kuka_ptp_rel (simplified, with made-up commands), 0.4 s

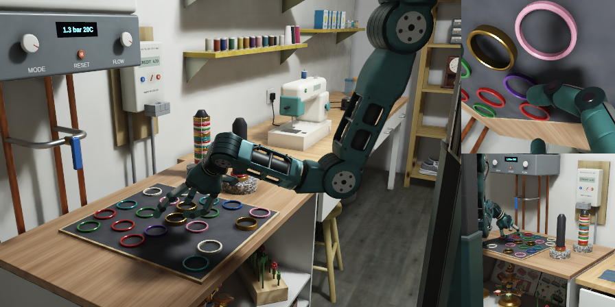R joints -17 12 100 -46 -87 -88, 548 42 58, 45 3 -89, -25 96 -10, 95, tips 0 -81 152, -2 -1 144, -73 42 153. Torso joints 684. Base. Camera 224 960 523, 21 -93 -30, -98 -22 0

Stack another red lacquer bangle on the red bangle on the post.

PTP_REL {A1 -6.59, A2 11.10, A3 -18.50, A4 -1.49, A5 2.46, A6 7.44}
GRIP(95.3)
